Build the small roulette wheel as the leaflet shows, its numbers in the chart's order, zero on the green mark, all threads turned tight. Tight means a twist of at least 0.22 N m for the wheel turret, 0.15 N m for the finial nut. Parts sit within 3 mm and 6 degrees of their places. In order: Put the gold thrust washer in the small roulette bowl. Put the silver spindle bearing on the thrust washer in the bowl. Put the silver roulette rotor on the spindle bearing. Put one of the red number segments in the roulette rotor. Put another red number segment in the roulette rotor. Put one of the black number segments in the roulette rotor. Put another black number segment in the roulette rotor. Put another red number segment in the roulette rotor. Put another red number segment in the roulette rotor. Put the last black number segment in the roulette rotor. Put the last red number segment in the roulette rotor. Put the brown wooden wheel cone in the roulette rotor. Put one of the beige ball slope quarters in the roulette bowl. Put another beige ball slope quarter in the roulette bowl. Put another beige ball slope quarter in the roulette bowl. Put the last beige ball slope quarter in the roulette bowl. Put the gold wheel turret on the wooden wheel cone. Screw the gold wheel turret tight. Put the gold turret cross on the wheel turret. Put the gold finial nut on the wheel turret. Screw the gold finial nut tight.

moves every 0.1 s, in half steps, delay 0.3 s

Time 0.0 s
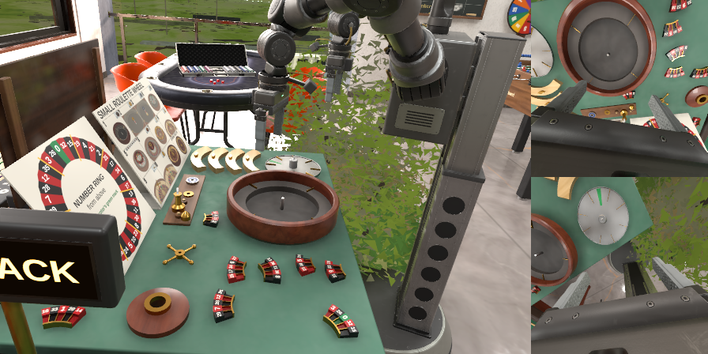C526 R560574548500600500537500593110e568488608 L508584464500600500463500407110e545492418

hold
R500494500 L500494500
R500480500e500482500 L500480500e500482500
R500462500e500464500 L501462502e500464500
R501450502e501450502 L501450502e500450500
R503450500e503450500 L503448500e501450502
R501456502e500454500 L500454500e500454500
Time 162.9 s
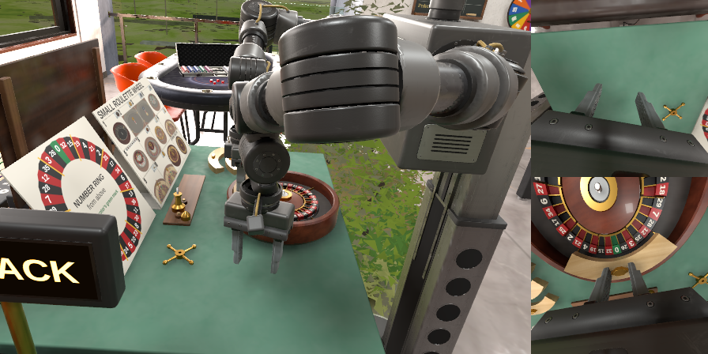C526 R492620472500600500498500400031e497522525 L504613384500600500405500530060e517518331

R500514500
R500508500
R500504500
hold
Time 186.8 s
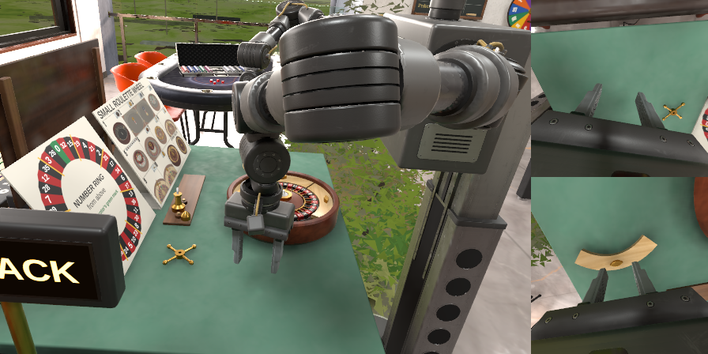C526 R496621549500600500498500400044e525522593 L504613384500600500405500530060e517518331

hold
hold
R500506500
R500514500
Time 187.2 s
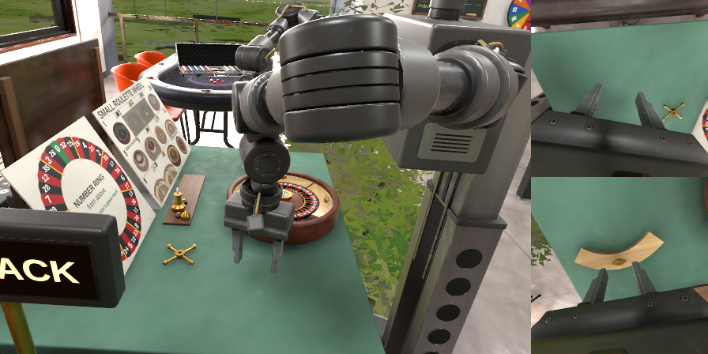C526 R495624550500600500498500400044e525523593 L504613384500600500405500530060e517518331

R498526501
R498534501
R498538501
R500534500
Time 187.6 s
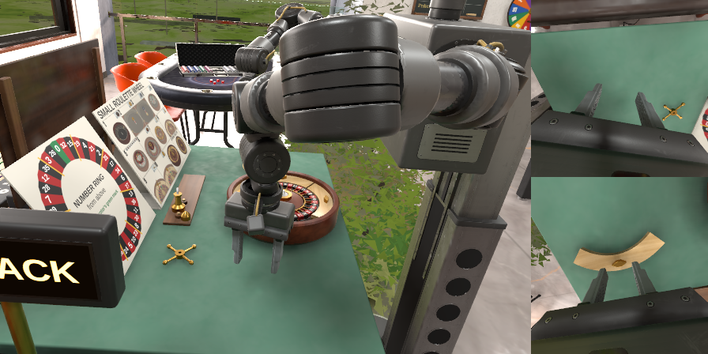C526 R495625550500600500498500400044e525524593 L504613384500600500405500530060e517518331

R501526502
R500516500
R500508500
hold
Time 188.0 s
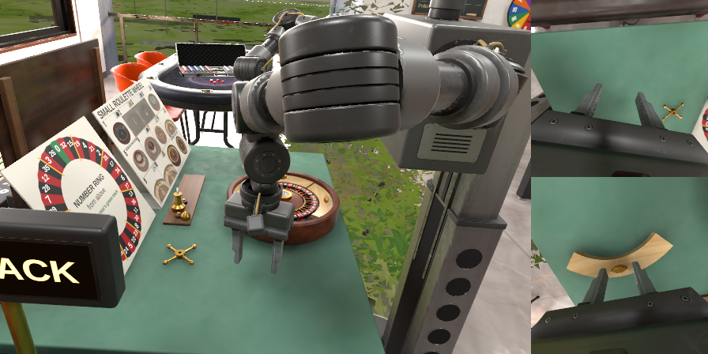C526 R494632550500600500498500400044e524529592 L504613384500600500405500530060e517518331

hold
R500500500500500500460
R501500502500500500460
R500500500500500500460
R500498500500500500465
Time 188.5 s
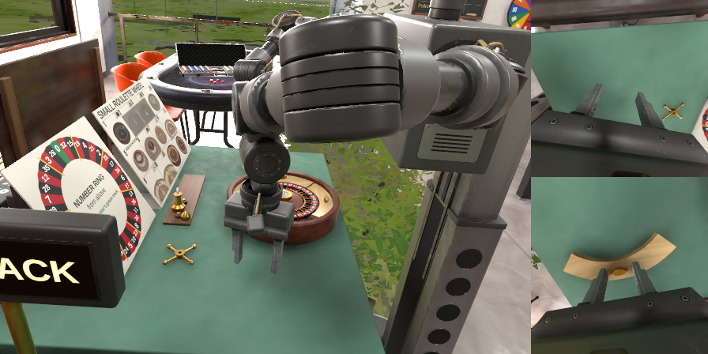C526 R494634550500600500498500400044e523530592 L504613384500600500405500530060e517518331

hold
hold
hold
R502492499
R502482499
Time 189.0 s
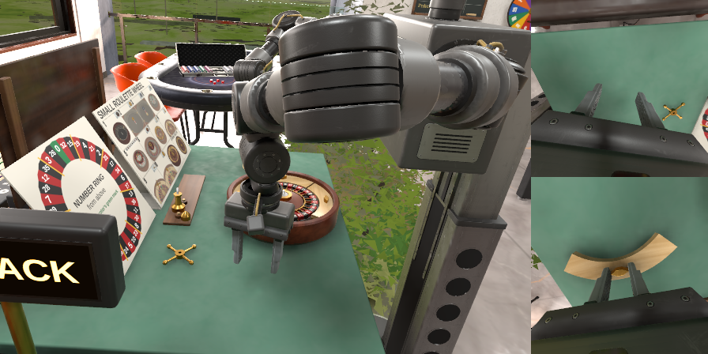C526 R494634550500600500498500400031e523530592 L504613384500600500405500530060e517518331

R501464494500498500500e501468502
R503448488500494500500e499460496
R508430467500486500500
R515424445500478500500
R520428417500464500500
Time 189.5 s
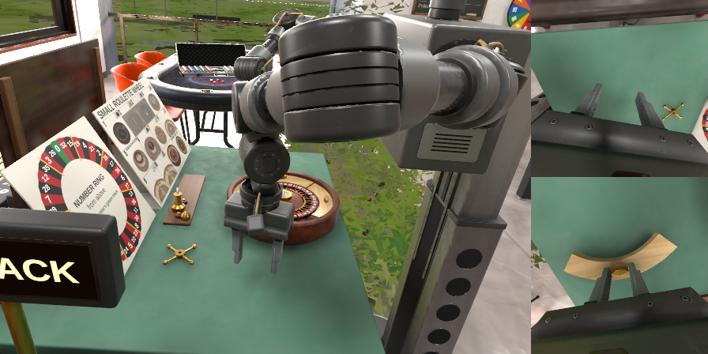C526 R494631550500600500499500400031e524528592 L504613384500600500405500530060e517518331

R526444395502454499500
R532462379502446499500
R533474371500444500500
R534488368499442498500e435484389
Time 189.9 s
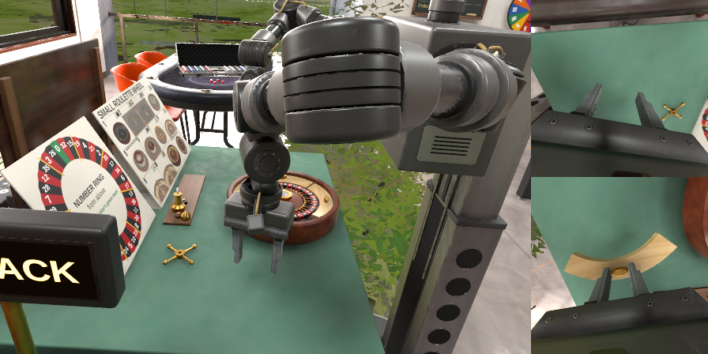C526 R497617540499600500513500401031e521519588 L504613384500600500405500530060e518518331

R535494370499442498500e440488378
R534498368499442498500e447494363
R535500370500442500500
R535500367500442500500
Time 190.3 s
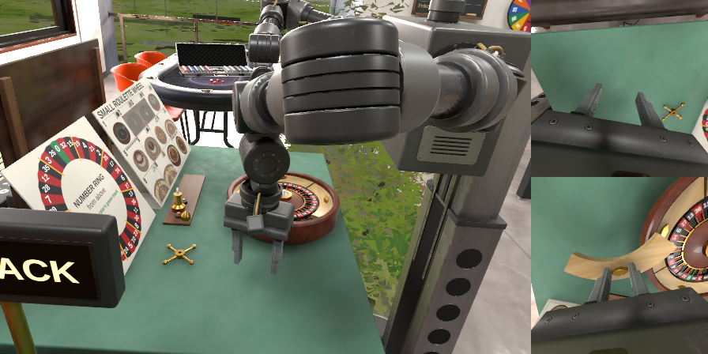C526 R503611516499600500549501413031e509514569 L504613384500600500405500530060e518518331

R534500368500442500500
R534500368499442498500
R531498372498444501500e499498368
R531498382498448501500e509496375
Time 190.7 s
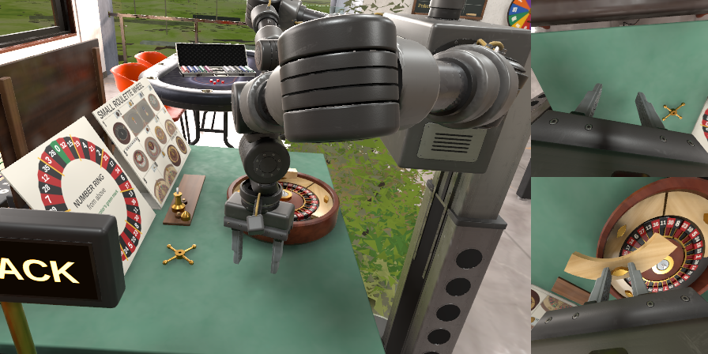C526 R510611490500600501579501439031e500513542 L504613384500600500405500530060e517518332

R528498394500454500500e514496392
R523498415499462498500e516500415
R517500434500470500500
R510506456498480501500
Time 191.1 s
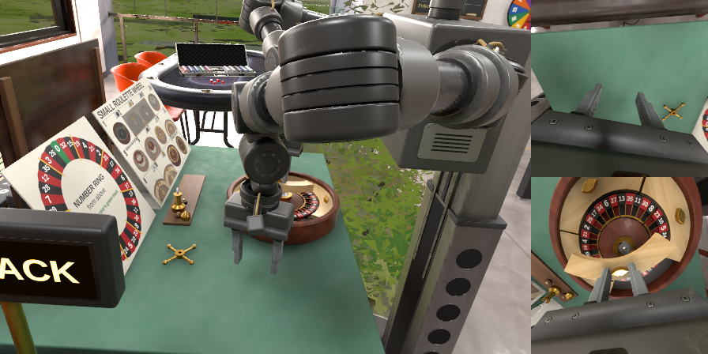C526 R515611467500600500595501469031e499514515 L504613384500600500405500530060e517518332

R507512473498488501500
R503514488
R500512497500498500500
R500508500
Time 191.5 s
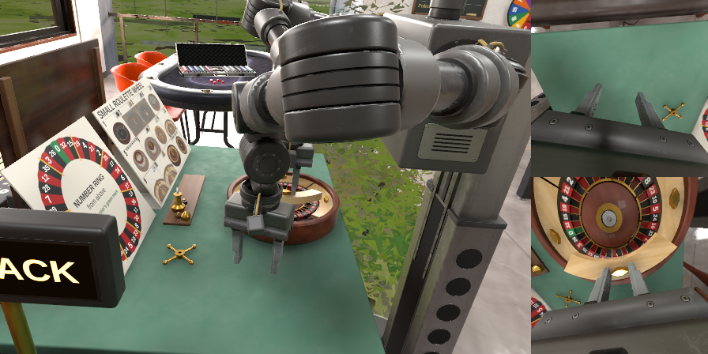C526 R519611451500600501600500494031e502514501 L504613384500600500405500530060e517518331

hold
hold
hold
R499504496
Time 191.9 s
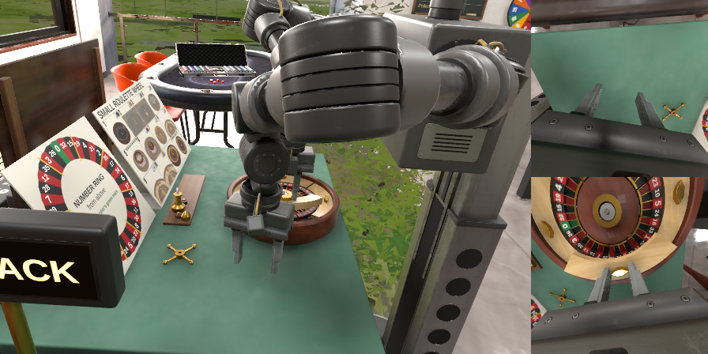C526 R520614448500600500600500498031e502516499 L504613384500600500405500530060e517518331

R499510488
R500518476
R500524468
R499526471
R500526483
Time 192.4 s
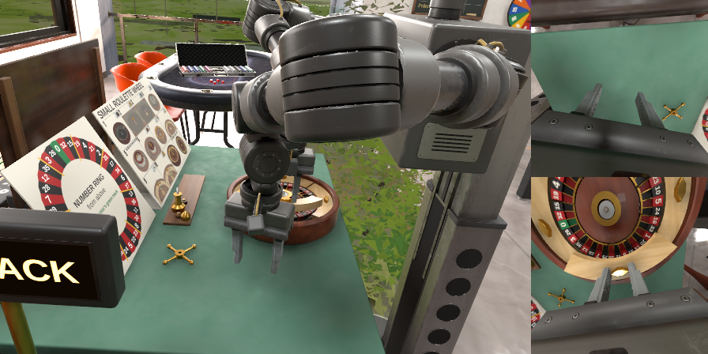C526 R520615447500600500600500498031e502517498 L504613384500600500405500530060e517518331

R501522494
R502522499
R500520500
R500516500
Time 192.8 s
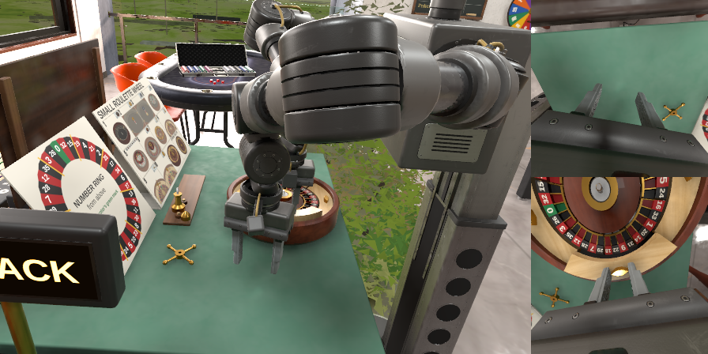C526 R520620442500600500600500498031e503521493 L504613384500600500405500530060e517518331

R500512500
R500510500
hold
hold
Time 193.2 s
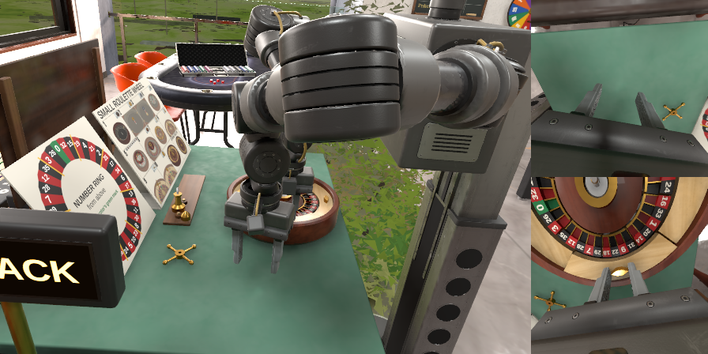C526 R520624442500600500600500498031e503524492 L504613384500600500405500530060e517518331

hold
R503500500500500500513
hold
hold
hold
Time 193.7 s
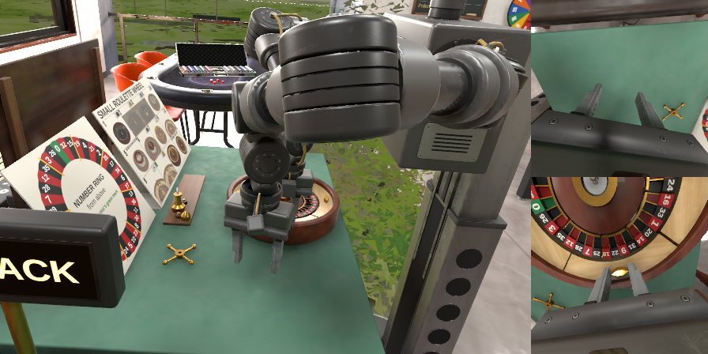C526 R520625442500600500600500498031e503525492 L504613384500600500405500530060e517518331

hold
hold
R498492501 L500500500500500500494
R498482501
R498470501500502500500
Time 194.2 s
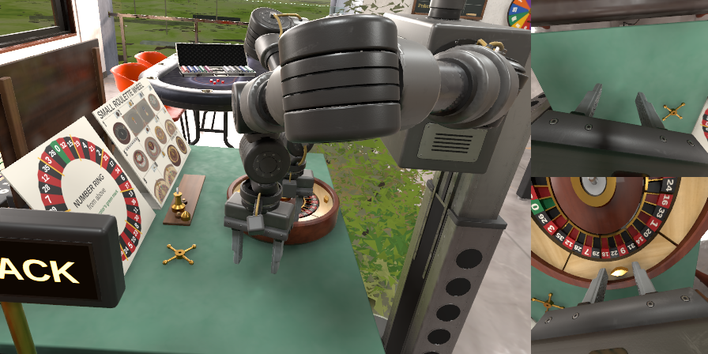C526 R520625442500600500600500498044e503525492 L504613384500600500405500530060e517518331

R501466504500506500500
R498470511500518500500 L497500507
R497480524500534500500 L492500516
R492488537500554500500 L482500530
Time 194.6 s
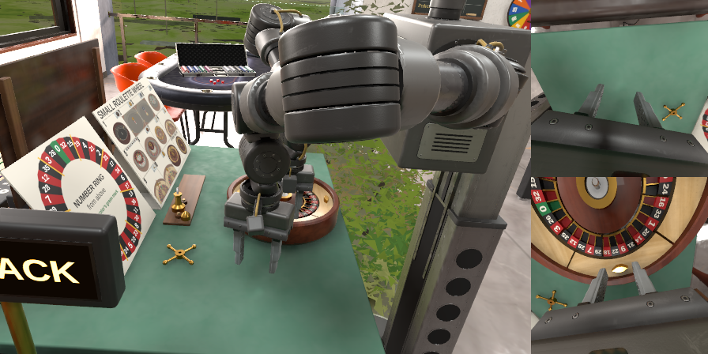C526 R520622442500600500600500497044e503523492 L504613384500600500405500530054e517518331

R490490549499570498500 L473500544
R487494558500586500500 L461500559
R488496565500598500500e483506566 L453500575
R487498571500606500500e485506572 L443500592
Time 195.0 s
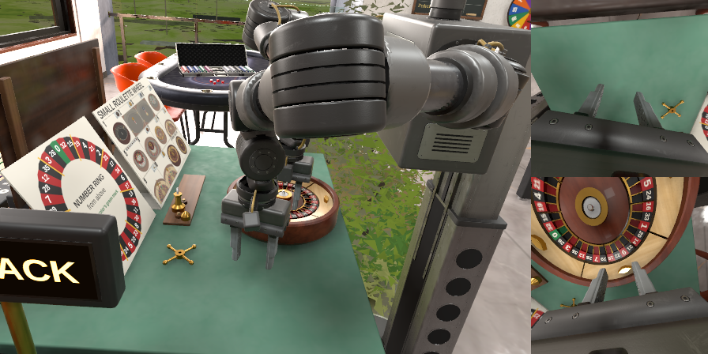C526 R519617447500600500595500470044e502521497 L501613388500600500405500530054e515518334

R486500574500608500500e490492569 L437500601
R486502574500608500500e493484566 L433500606
R488500573500608500500e496488567 L430500609
R488500570500608497500 L431502610
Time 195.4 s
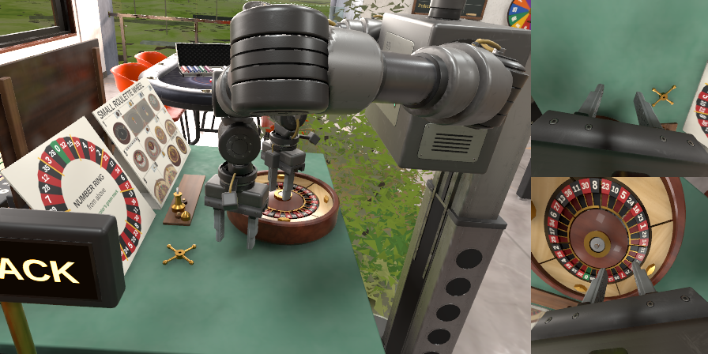C526 R516617460500600500556500417044e499522510 L491613403500600500405500530054e505518348

R489502567498604494500 L431502610
R493502556494592482500 L431502610
R498500546488578469500 L430500609e482506623
R502498530478564459500 L432500608e491504632
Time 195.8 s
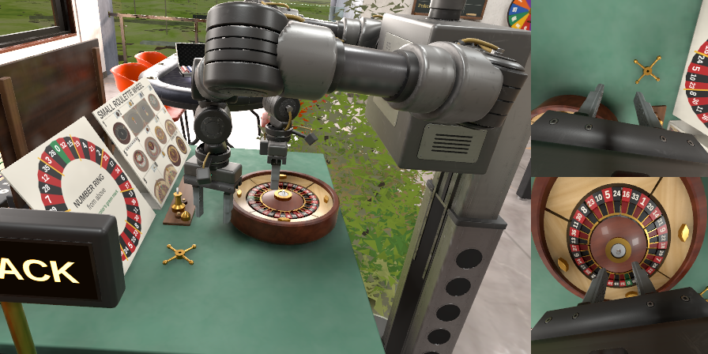C526 R514617473500600500495500400044e497521524 L479614422500600500405500530054e495518370

R503498522469554456500 L434500604
R503496515461546456500 L441502596
R501494512459542460500 L447500584
R500494510458538466500 L456502569
